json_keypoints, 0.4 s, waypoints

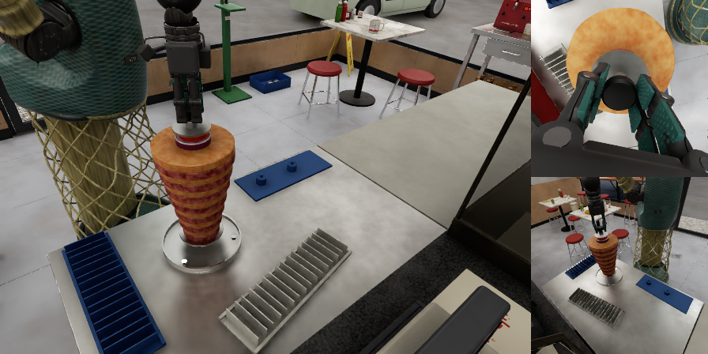R 677 -332 411, 0 0 -100, -50 87 0, 36. Camera 1090 -872 744, -31 73 -60, 90 42 5
{"arm": {"points": [677.2, -331.9, 531.4, 691.5, -356.0, 411.4, 663.5, -307.0, 411.5]}}

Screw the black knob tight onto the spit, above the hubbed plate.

{"arm": {"points": [677.3, -332.6, 531.1, 694.1, -361.2, 411.0, 661.1, -303.4, 411.1]}}
